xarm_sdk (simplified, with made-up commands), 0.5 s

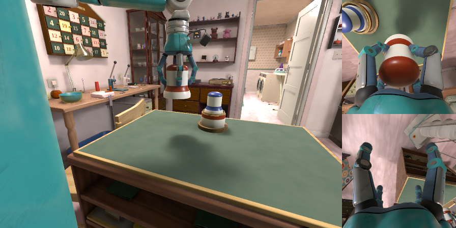R 346 -236 1240, 0 0 -100, 0 100 0, 126, tips 0 -73 123, 72 0 123, 0 72 123, -72 0 123. L 421 446 1157, -1 -1 -100, -50 -86 1, 56, tips 0 34 123, 34 0 123, 0 -35 123, -35 0 123. Base. Head 54 17. Camera 131 76 1200, 56 77 -30, 81 -59 0
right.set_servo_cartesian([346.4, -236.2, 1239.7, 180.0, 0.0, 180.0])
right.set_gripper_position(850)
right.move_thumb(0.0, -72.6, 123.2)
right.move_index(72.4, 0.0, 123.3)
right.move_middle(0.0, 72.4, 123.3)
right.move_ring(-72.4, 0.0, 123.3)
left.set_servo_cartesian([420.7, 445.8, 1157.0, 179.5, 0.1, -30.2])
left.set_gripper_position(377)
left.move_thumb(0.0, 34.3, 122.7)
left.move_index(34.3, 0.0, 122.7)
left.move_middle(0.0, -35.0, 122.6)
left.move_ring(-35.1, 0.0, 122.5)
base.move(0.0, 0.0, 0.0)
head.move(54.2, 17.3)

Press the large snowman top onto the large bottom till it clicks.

right.set_servo_cartesian([346.3, -236.1, 1239.5, 180.0, -0.1, 180.0])
left.set_servo_cartesian([533.4, 422.2, 1181.5, 179.9, 0.0, -30.2])
left.set_gripper_position(278)
left.move_thumb(0.0, 4.9, 109.4)
left.move_index(-5.2, 0.0, 101.2)
left.move_middle(0.0, 5.0, 101.6)
left.move_ring(4.4, 0.0, 101.1)
head.move(54.0, 17.3)
